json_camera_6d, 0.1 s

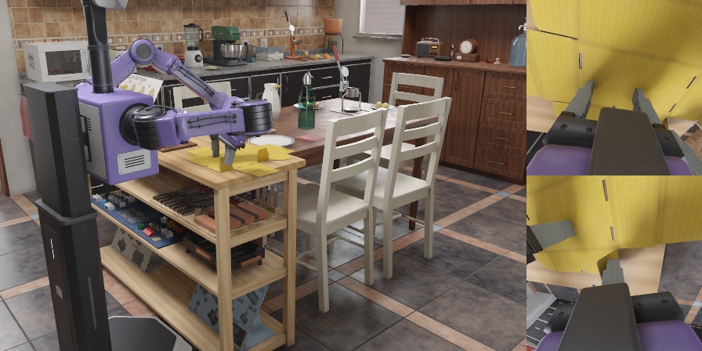R -125 -52 1846, -16 83 53, 66 49 -57, 0. L -161 -75 1990, 1 95 32, 68 23 -70, 72. Base. Camera 571, -1 -95 -32
{"right": {"position": [-0.125, -0.052, 1.846], "rotation": [0.732, -0.261, 0.629, 0.662, 0.490, -0.567], "gripper": 0.000}, "left": {"position": [-0.161, -0.075, 1.990], "rotation": [0.736, -0.220, 0.640, 0.677, 0.228, -0.700], "gripper": 0.072}, "base": [0.000, 0.000, 0.000]}

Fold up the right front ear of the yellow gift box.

{"right": {"position": [-0.139, -0.045, 1.867], "rotation": [0.730, -0.221, 0.646, 0.679, 0.342, -0.650], "gripper": 0.000}, "left": {"position": [-0.161, -0.069, 1.992], "rotation": [0.735, -0.216, 0.642, 0.678, 0.227, -0.699], "gripper": 0.072}, "base": [0.000, 0.000, -0.001]}
